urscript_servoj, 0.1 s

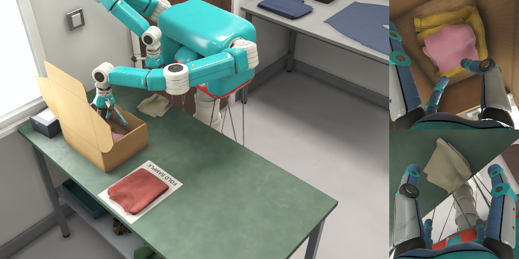R joints 123 41 -103 143 -80 53 112, 225 -100 149, 0 1 -100, -100 -9 0, 126, tips 0 -73 123, 73 0 123, 0 73 123, -73 0 123. L joints 95 13 -77 57 -95 82 91, 555 -23 136, 17 -2 -99, 87 48 14, 34, tips 0 24 123, 97 0 108, 0 -24 123, -96 0 109. Torso joints 416. Base. Camera 1192 1290 1257, -50 -58 -64, -74 67 -3
servoj([2.1449, 0.7131, -1.7898, 2.4908, -1.3958, 0.9189, 1.9549]) # right
rq_move(0) # right
set_thumb([0.000, -0.073, 0.123]) # right
set_index([0.073, 0.000, 0.123]) # right
set_middle([0.000, 0.073, 0.123]) # right
set_ring([-0.073, 0.000, 0.123]) # right
servoj([1.6544, 0.2345, -1.3461, 0.9929, -1.6514, 1.4255, 1.5898]) # left
rq_move(186) # left
set_thumb([0.000, 0.024, 0.123]) # left
set_index([0.097, 0.000, 0.108]) # left
set_middle([0.000, -0.024, 0.123]) # left
set_ring([-0.096, 0.000, 0.109]) # left
set_torso([0.416])
set_base([0.000, 0.000, 0.0000])

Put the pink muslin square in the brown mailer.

set_index([0.072, 0.000, 0.123]) # right
set_middle([0.000, 0.073, 0.122]) # right
set_ring([-0.072, 0.000, 0.123]) # right
servoj([1.6474, 0.2273, -1.3525, 0.9530, -1.6620, 1.3948, 1.4275]) # left
set_ring([-0.097, 0.000, 0.108]) # left
